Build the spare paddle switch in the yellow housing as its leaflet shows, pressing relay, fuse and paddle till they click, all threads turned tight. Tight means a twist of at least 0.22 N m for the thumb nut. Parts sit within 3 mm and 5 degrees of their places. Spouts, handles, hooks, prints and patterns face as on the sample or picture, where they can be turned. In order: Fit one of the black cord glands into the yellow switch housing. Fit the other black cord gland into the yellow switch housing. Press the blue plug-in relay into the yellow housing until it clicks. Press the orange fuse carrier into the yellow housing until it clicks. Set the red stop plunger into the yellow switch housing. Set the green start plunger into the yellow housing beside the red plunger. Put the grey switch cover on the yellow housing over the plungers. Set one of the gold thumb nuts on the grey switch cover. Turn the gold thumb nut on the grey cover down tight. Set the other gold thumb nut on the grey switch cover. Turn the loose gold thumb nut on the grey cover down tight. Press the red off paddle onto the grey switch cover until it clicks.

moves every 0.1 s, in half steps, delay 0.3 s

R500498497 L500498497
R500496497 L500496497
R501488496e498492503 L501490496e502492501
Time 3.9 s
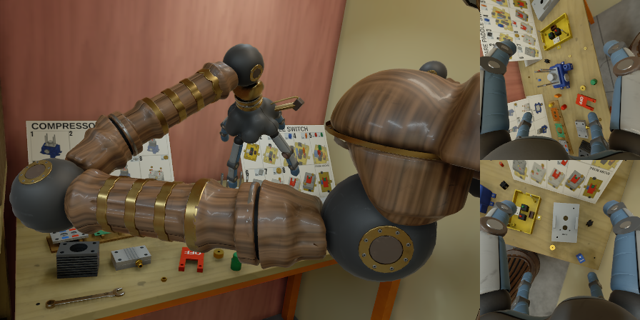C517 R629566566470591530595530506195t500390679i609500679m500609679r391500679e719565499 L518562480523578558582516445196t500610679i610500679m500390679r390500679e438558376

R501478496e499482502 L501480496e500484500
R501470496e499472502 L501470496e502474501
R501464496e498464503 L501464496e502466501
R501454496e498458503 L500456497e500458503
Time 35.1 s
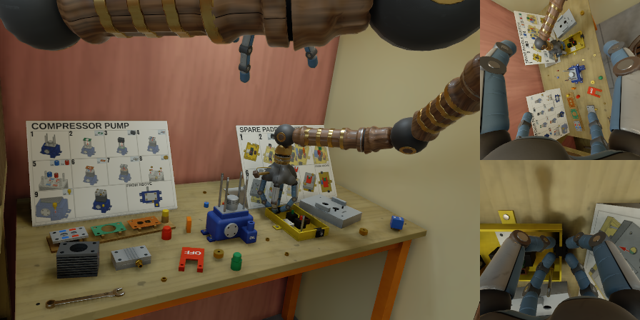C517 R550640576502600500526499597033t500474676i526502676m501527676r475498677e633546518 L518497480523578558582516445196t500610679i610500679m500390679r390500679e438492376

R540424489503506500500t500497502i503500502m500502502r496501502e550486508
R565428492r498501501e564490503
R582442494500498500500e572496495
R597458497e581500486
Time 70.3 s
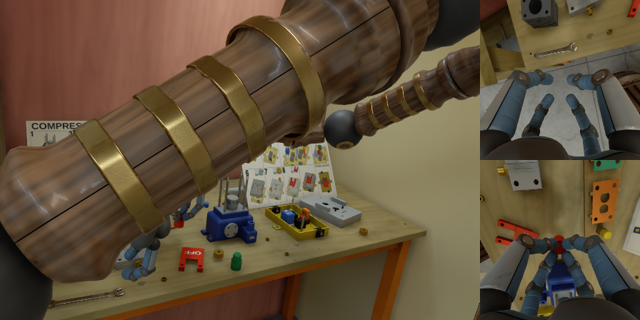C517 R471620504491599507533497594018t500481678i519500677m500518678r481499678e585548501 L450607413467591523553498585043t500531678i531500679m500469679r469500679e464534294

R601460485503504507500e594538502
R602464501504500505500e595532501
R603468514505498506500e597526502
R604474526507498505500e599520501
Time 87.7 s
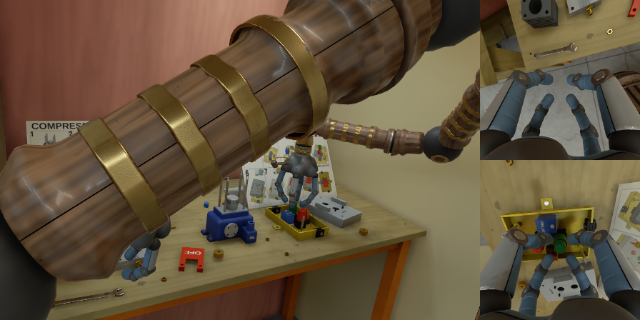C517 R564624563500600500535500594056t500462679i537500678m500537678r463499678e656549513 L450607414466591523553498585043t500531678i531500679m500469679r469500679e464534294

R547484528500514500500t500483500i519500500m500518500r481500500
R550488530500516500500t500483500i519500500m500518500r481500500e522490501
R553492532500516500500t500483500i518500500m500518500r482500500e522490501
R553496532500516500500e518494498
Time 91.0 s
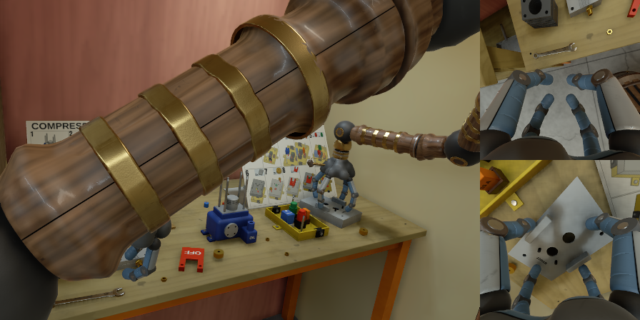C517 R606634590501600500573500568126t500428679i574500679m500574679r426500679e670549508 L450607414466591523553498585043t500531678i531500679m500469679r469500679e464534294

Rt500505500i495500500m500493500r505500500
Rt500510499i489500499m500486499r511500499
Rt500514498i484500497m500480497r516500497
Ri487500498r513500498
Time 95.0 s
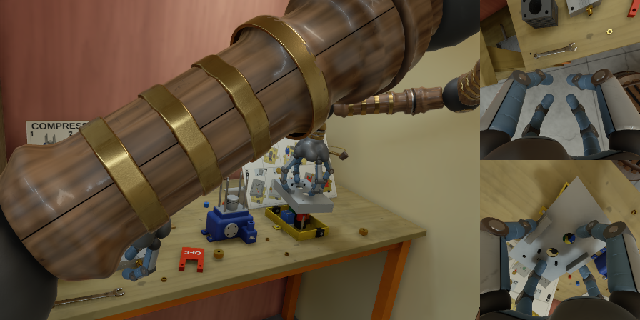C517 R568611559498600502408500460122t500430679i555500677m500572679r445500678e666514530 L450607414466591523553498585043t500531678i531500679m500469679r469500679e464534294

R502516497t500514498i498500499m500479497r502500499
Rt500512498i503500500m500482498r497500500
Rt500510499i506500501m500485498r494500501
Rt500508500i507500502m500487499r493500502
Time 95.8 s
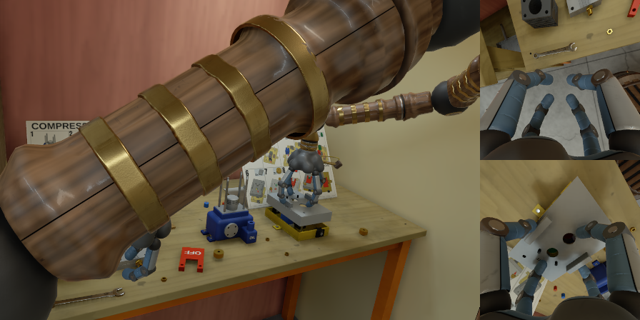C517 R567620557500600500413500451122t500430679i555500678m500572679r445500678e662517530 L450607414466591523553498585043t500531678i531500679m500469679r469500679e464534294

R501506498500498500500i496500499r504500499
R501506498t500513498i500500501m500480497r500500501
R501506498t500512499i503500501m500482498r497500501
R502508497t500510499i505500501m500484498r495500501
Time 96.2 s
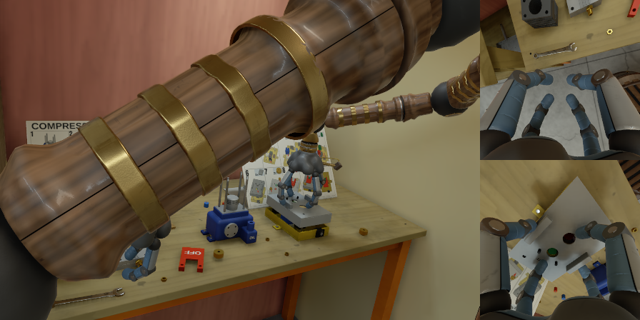C517 R567622558500600500413500451122t500430679i550500676m500572679r450500676e662518530 L450607414466591523553498585043t500531678i531500679m500469679r469500679e464534294

R502508497t500509499i505500501m500486499r494500501
R501508498i505500501
R501508498t500511499i500499500m500483498r500501500
R502508497t500514498i495500499m500479497r505500499
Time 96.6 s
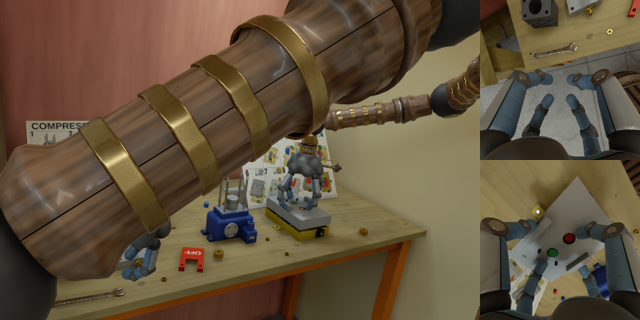C517 R567624558500600499413500450122t500430679i553500677m500572679r447500677e662519530 L450607414466591523553498585043t500531678i531500679m500469679r469500679e464534294

R502506497t500515498i493500498m500478497r507500498
hold
Rt500513499i499500500m500480498r501500500
R501502498t500512499i503500501m500482498r497500501
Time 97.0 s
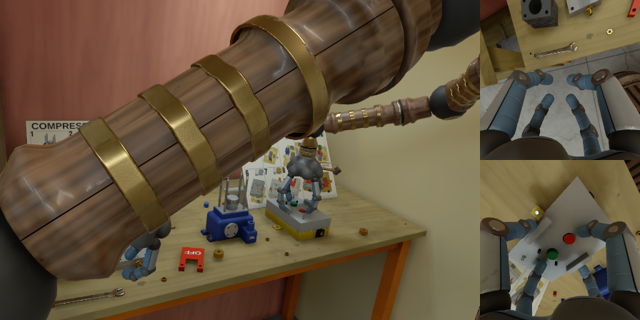C517 R567626558500600499413500450122t500430679i554500677m500572679r446500677e661520529 L450607414466591523553498585043t500531678i531500679m500469679r469500679e464534294

Rt500510499i505500502m500484499r495500502
Rt500507499i504500501m500489499r496500501
Rt500503500i499500500m500496500r501500500
R501500498t500499500i497500499m500501500r503500499
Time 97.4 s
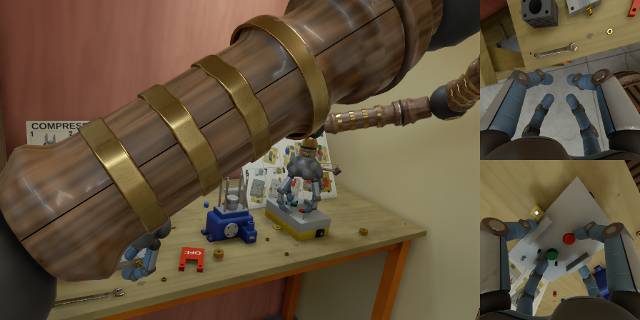C517 R567626557500600500413500450122t500430679i550500676m500572679r450500677e661520529 L450607413466591523553498585043t500531678i531500679m500469679r469500679e464534294

Rt500499500i498500499m500501500r502500499
Rt500498500i501500499m500501500r499500499
R502498497t500498500i502500500m500502500r498500500
Rt500495500i508500500m500506500r492500500
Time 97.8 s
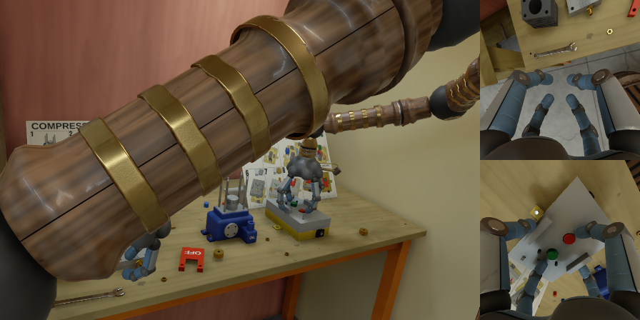C517 R567626558500600500413500450125t500429679i551500677m500573679r449500677e661520529 L450607414466591523553498585043t500531678i531500679m500469679r469500679e464534294

Rt500491500i519500502m500510500r481500502
Rt500494500i522500502m500507500r478500502
Rt500498500i517500502m500502500
Rt500503500m500497500r491500501
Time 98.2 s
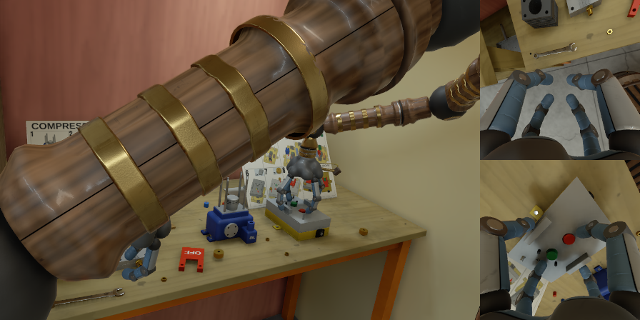C517 R567626557500600500413500450136t500423679i559500677m500579679r441500677e661520529 L450607414466591523553498585043t500531678i531500679m500469679r469500679e464534294

R501496498t500504500i495500500m500497500r504500500
R503482500502502501500t500508500i488500500m500493500r512500500
R508466499502504501500t500512500i488500500m500488500
R522454496505510503500t500512500i488500500m500488500r512500500
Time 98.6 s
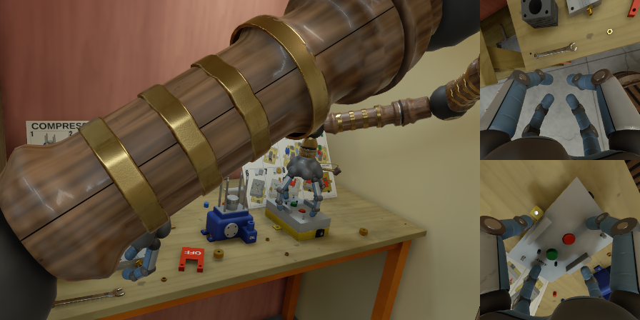C517 R567626557500600500413500450138t500422679i574500679m500580679r425500679e661520529 L450607414466591523553498585043t500531678i531500679m500469679r469500679e464534294

R539450493509516504500t500512500i488500500m500488500r512500500e552478492
R562454492511526505500t500512500i488500500m500488500r512500500e570478483
R575464491508534506500t500512500i488500500m500488500r512500500
R580476490507536505500t500512500i488500500m500488500r512500500
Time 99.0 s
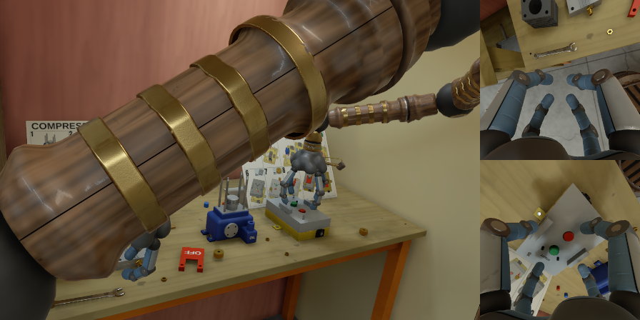C517 R570619557498600503411500455114t500435679i561500679m500569679r439500679e666518529 L450607414467591523553498585043t500531678i531500679m500469679r469500679e464534294

R582488491504538505500t500513500i487500500m500488500r512500500
R583498493500538503500t500513500i487500500m500488500r512500500
R583506493496538502500t500513500i487500500m500488500r512500500
R580512490493538500500t500513500i492500500m500488500r512500500
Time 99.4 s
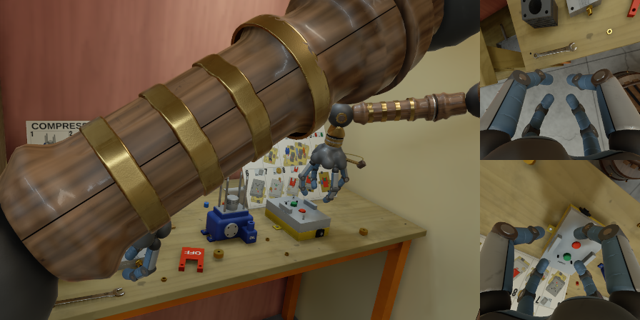C517 R588612556496599511402498483081t500452679i544500679m500553679r455500679e688515520 L450607414466591523553498585043t500531678i531500679m500469679r469500679e464534294

R582518491491538499500t500506500i494500500m500487500r506500500e545512461
R579526492493536500500t500506500i496500500m500487500r505500500e542510461
R576532492493536500500t500503498i494500498m500497498r505500498e536516459
R573540493492534497500t500508497i489500496m500494496r511500496
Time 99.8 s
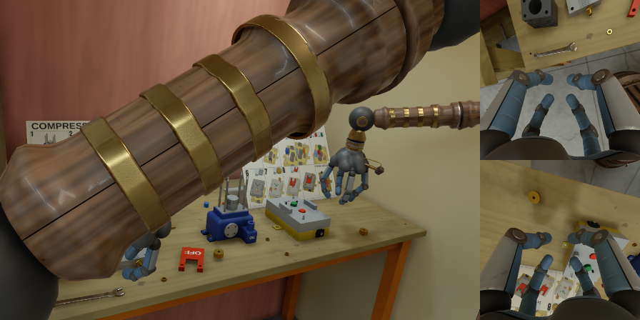C517 R604614554497600508400497508054t500467679i533500679m500541679r467500679e699518512 L450607414466591523553498585043t500531678i531500679m500469679r469500679e464534294

R565548494492530497500t500501500i498500500m500498500r501500500
R555554495494524498500t500503499i496500498m500493499r504500498
R543556494496520499500t500505498i493500497m500489497r507500497
R527546497498512499500t500498501i504500501m500499501r496500501
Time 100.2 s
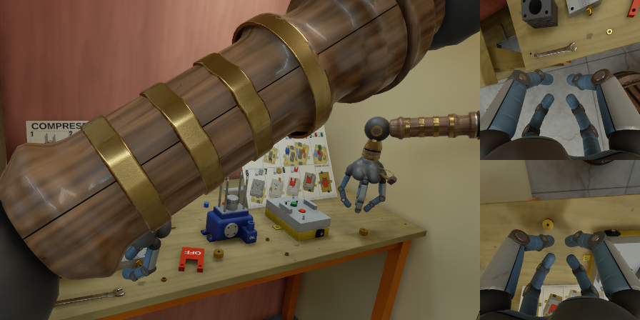C517 R622624553500600502407499537038t500473677i524500677m500531677r475500677e708523500 L450607414466591523553498585043t500531678i531500679m500469679r469500679e464534294

R511532498500506500500r494500503
R502516497
R502504497
hold
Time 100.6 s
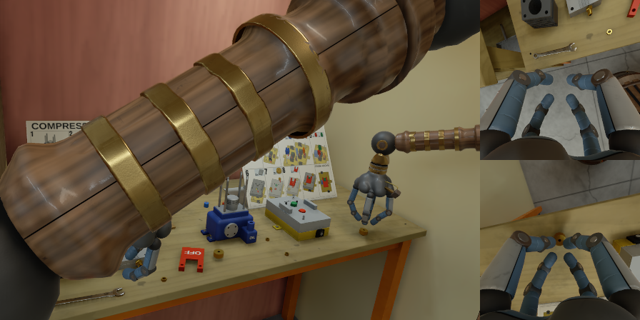C517 R629634552500600500411500546035t500472678i526500677m500527678r474500677e709528496 L450607414466591523553498585043t500531678i531500679m500469679r469500679e464534294

hold
R500508497
R498518499
R498524499
R498524499t500503500i498500500m500498500r503500500
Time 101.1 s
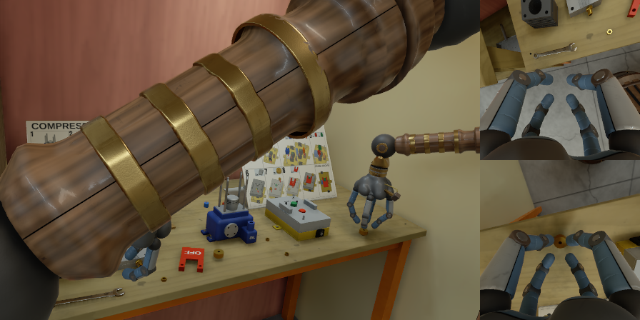C517 R629635552500600500412500547038t500471679i529500678m500528679r471500679e709529495 L450607414466591523553498585043t500531678i531500679m500469679r469500679e464534294

R501520498t500505500i496500500m500496500r505500500
R502516497t500505500m500495500r505500500
Rt500505500i496500500m500495500r506500500
Rt500504500i496500500m500495500
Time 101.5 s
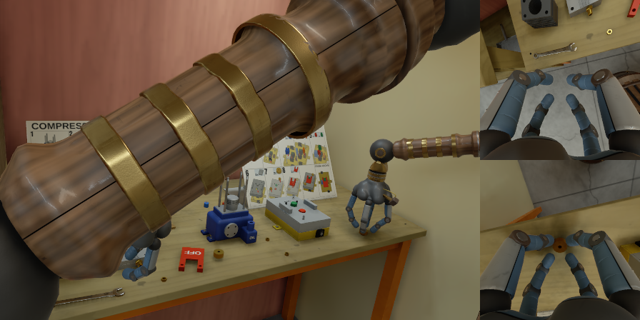C517 R628641552500600500411500547036t500472679i528500679m500528679r472500679e707532495 L450607414466591523553498585043t500531678i531500679m500469679r469500679e464534294

Rt500504500i496500500m500495500r505500500
Rt500500499i495500500m500500499r501500499
Rt500505497i494500497m500493496r508500496
Rt500510494i487500492m500486492r515500491
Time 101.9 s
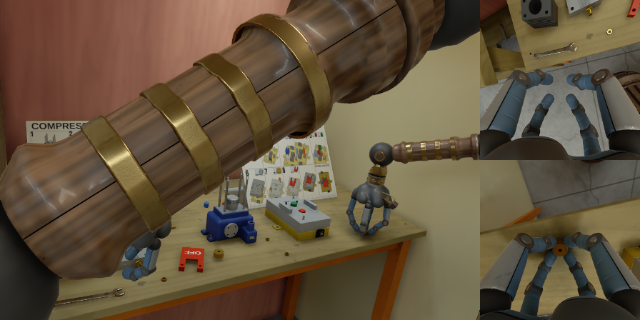C517 R629642552500600500411500547026t500477679i524500679m500523679r477500680e707533495 L450607414466591523553498585043t500531678i531500679m500469679r469500679e464534294

Rt500512494i485500491m500483491r518500490
Rt500509496i488500494m499487494r514500493
hold
hold
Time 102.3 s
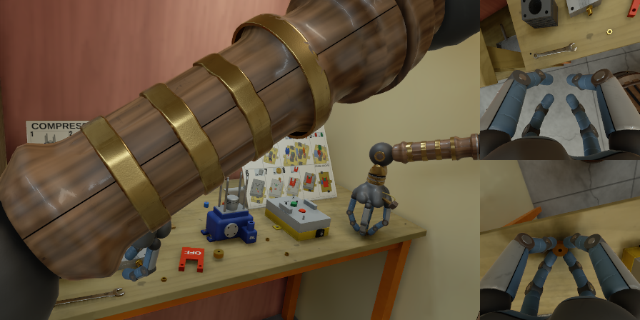C517 R629642552500600500411500547023t500479678i522500678m500522678r479500679e707533495 L450607414466591523553498585043t500531678i531500679m500469679r469500679e464534294

R497484498i488500494
R491468496
R472454490e495482521
R453446484500502500500
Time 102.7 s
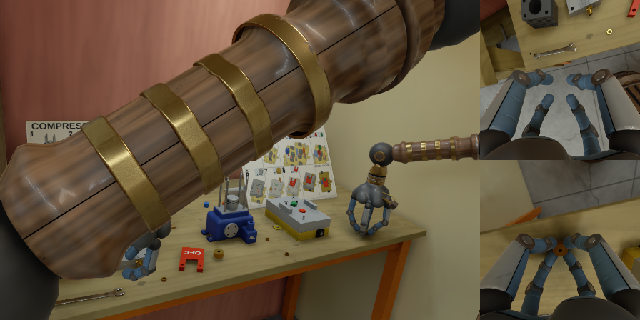C517 R629642552500600500411500547023t500479678i522500678m500522678r479500679e707533495 L450607414466591523553498585043t500531678i531500679m500469679r469500679e464534294

R434446478i487500493m499486493r514499493
R421450476t500510495i485500492m499484492r516499492
R415456475500502500500t500512494i483501491m499482491r518499490
R412462472i483501490m499482490r519499489
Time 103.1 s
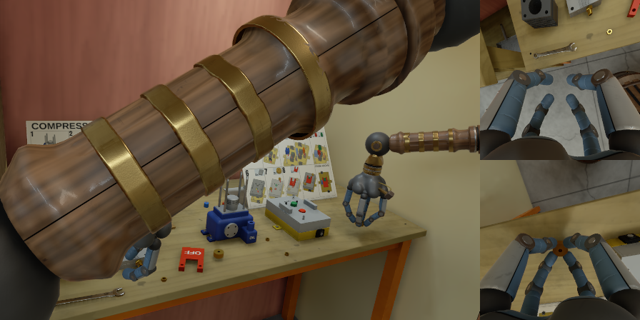C517 R621632550500600500412500547023t500479678i522500678m500522678r479500679e707530498 L450607414466591523553498585043t500531678i531500679m500469679r469500679e464534294

R412464472500502500500t500512493e443504543
R412468472
R409472473500502500500
R410476471
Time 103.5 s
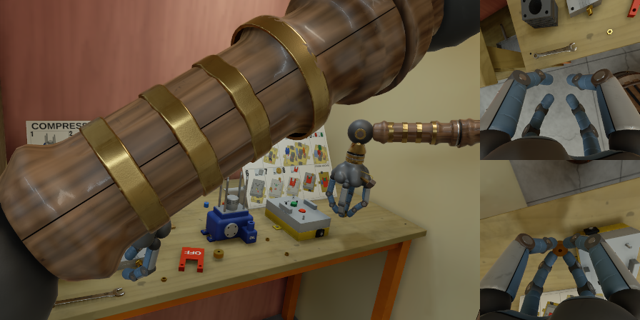C517 R600622544500600500413500549023t500479678i521500678m500521678r479500679e695531507 L450607414466591523553498585043t500531678i531500679m500469679r469500679e464534294

R414482474499502502500
R420492475
R438502481e442510520
R456510486
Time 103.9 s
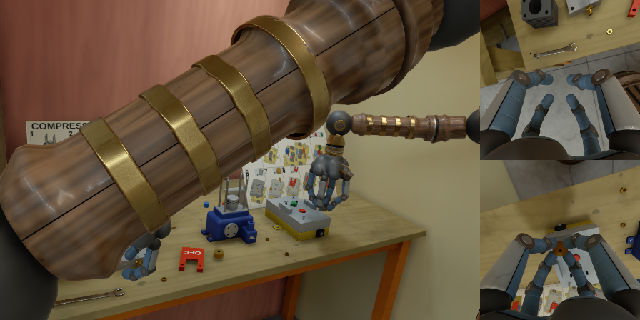C517 R580617539500600500413501550023t500479678i521500678m500521678r479500679e680534515 L450607414466591523553498585043t500531678i531500679m500469679r469500679e464534294

R477516491500502500500
R489516495
R497510498
hold
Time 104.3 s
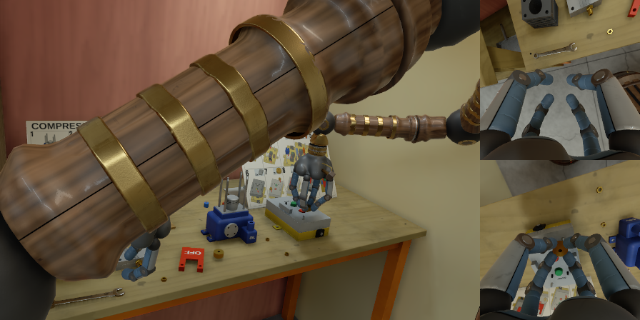C517 R569619536501600499413501550023t500479678i521500678m500521678r479500679e672535518 L450607414466591523553498585043t500531678i531500679m500469679r469500679e464534294

hold
hold
hold
R501502498
R501506498502498501500
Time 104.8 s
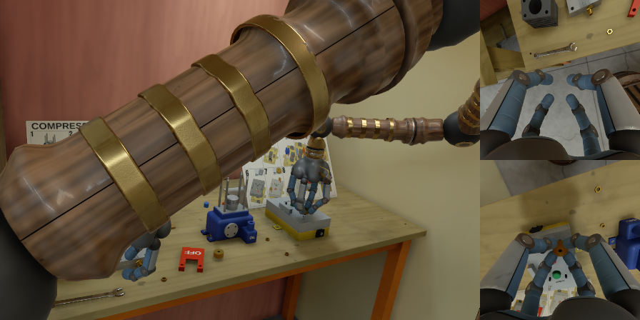C517 R568621536501600499414501551023t500479678i521500678m500521678r479500679e670537517 L450607414466591523553498585043t500531678i531500679m500469679r469500679e464534294

R504508498
R504508498
R501508498
R501508498t500512494i483499491r519500490
R501506498
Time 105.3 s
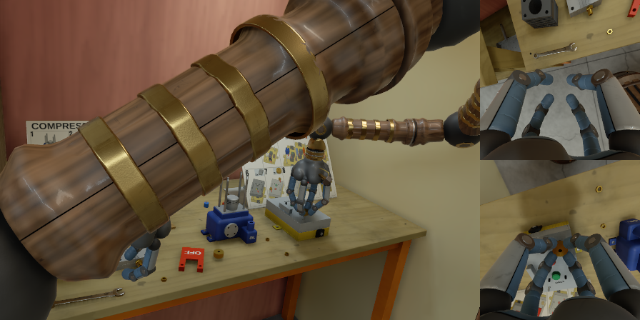C517 R568622536500600500413500550023t500479678i521500678m500521678r479500679e670537517 L450607414466591523553498585043t500531678i531500679m500469679r469500679e464534294

R501506498
R501508498
R501508498
R501498498
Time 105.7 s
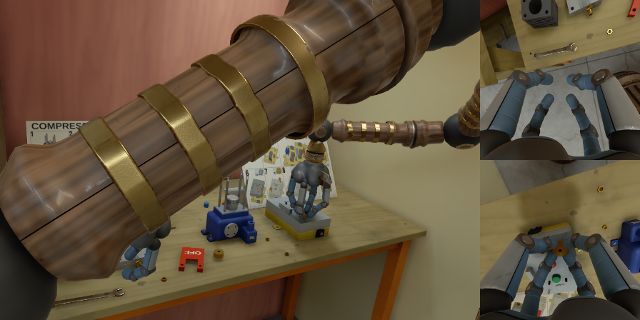C517 R568624536500600500413500550023t500479678i521499678m500521678r479500679e670539516 L450607414466591523553498585043t500531678i531500679m500469679r469500679e464534294

hold
hold
hold
hold
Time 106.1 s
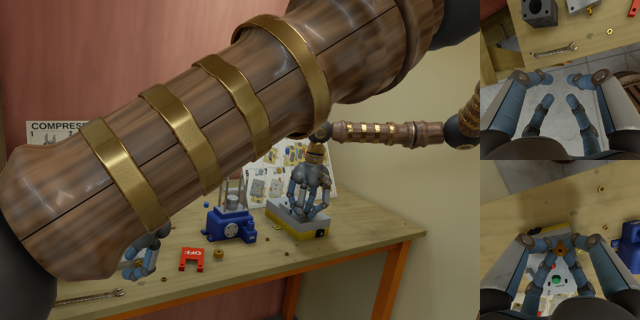C517 R568625536500600500413500550023t500479678i521499678m500521678r479500679e670539516 L450607413466591523553498585043t500531678i531500679m500469679r469500679e464534294

hold
R501500498500524500500
R501500498500550500500
R501498498499578502500
R501500498499600502500i483501491e492558455
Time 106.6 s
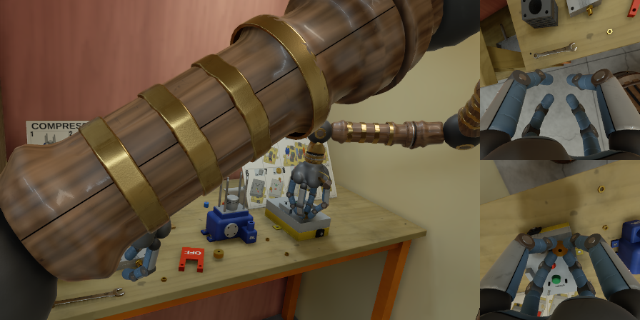C517 R568625536500600500417500556022t500479678i522499678m500521678r479500679e670540515 L450607414466591523553498585043t500531678i531500679m500469679r469500679e464534294

R501500498500608500500
R501500498501610498500
R501500498503610500500e477562445
R501500498502610501500
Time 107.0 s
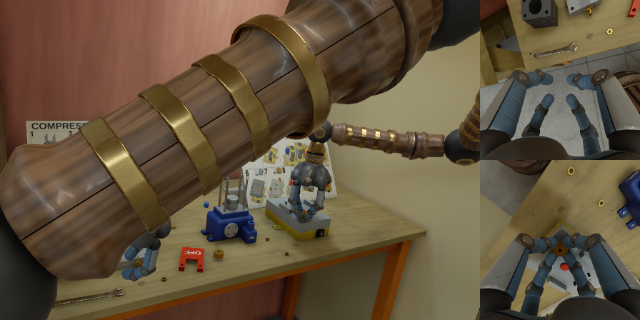C517 R568625536500600499471501596023t500479678i522499678m501521678r479500679e669552506 L450607414466591523553498585043t500531678i531500679m500469679r469500679e464534294

R501500498502610501500e468558441
R500500500500610500500t500509495i487501493m499487493r515499492
R500500500501610498500t500503499i496500498m500495498r505500498e456552440
R501500498501606498500t500499500i501500500m500501500r499500500
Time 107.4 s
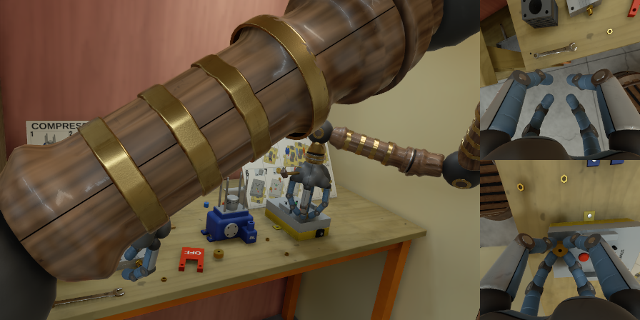C517 R568625535499600500552501585023t500479678i522499678m500521678r479500679e664565493 L450607413466591523553498585043t500531678i531500679m500469679r469500679e464534294

R501498498503588500500t500499500i501500500m500501500e462536454
R501496498503562500500t500498500i502500500m500501500r499500500
R503498500500532500500t500498500i502500500m500502500r498500500
R503498500500510500500t500494500i506500500m500505499r493499499
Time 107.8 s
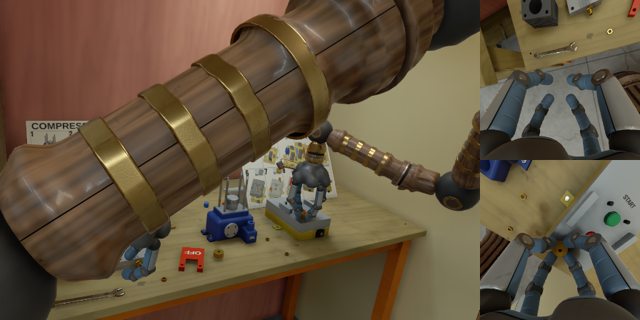C517 R568625535500600500597500526026t500477679i523499678m501523679r477501679e655576480 L450607413466591523553498585043t500531678i531500679m500469679r469500679e464534294

Rt500494500m499507499r492499499
Ri504501500m499505500r494499500
hold
hold
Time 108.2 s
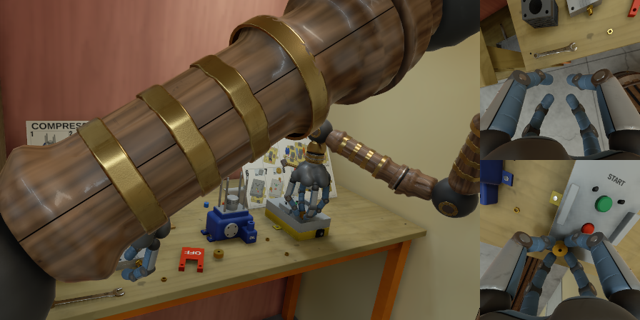C517 R568624536500600500599500511036t500472679i528499678m501527678r472500678e653577478 L450607413466591523553498585043t500531678i531500679m500469679r469500679e464534294

Ri501500500r501500500
R504500501
hold
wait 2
R501498498500478500500
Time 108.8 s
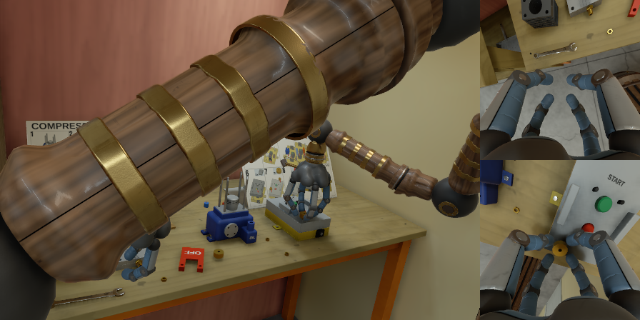C517 R568625536500600500599500511040t500470679i530500678m500530678r470500679e653577478 L450607413466591523553498585043t500531678i531500679m500469679r469500679e464534294

R501498498500450500500e520478534
R503500500500422500500
R504500501500402500500e541454560
R504500501500392500500
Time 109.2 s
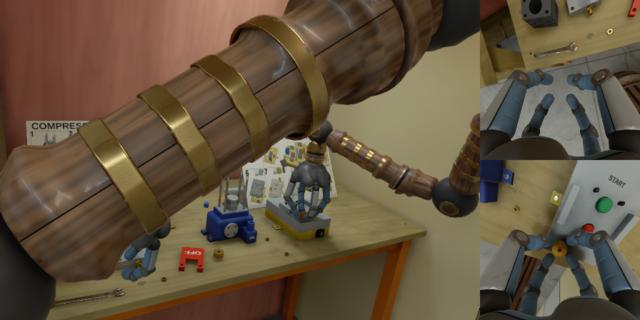C517 R568624536500600500597500523040t500470679i530500678m500530678r470500679e655575481 L450607413466591523553498585043t500531678i531500679m500469679r469500679e464534294

R504498501499392502500e536442567
R501498498497392500500
R503498500499390502500e526436564
R501498498499390502500
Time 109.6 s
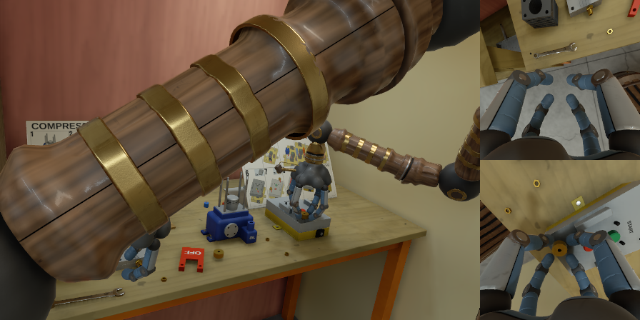C517 R568625536500600501556499583040t500470679i530500678m500530678r470500679e664564494 L450607414466591523553498585043t500531678i531500679m500469679r469500679e464534294

R503498500500392500500r499500500e515434559
R501498498500392500500
R503498500497392500500
R502498497497392500500e500436549
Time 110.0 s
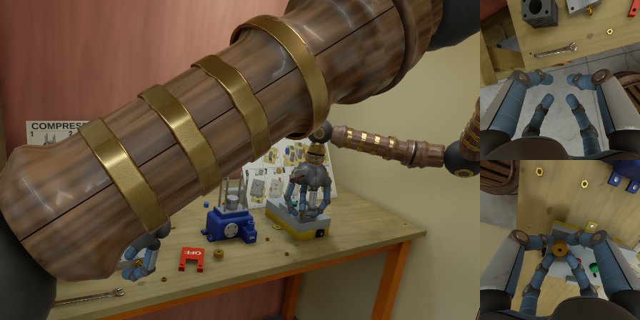C517 R568625536500600501476499597040t500470679i530500678m500530678r470500679e669550507 L450607414466591523553498585043t500531678i531500679m500469679r469500679e464534294

R503498500499394502500
R501498498500396500500
R501498498500398500500e487442540
R501498498500396500500
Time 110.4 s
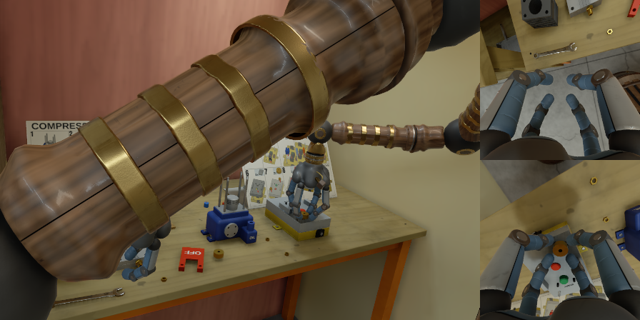C517 R569625536500600500412500548040t500470679i530500678m500530678r469500679e670537518 L450607414466591523553498585043t500531678i531500679m500469679r469500679e464534294

R501498498500396500500
R501498498498396499500
R503498500498396499500e478444531
R504500498500398500500
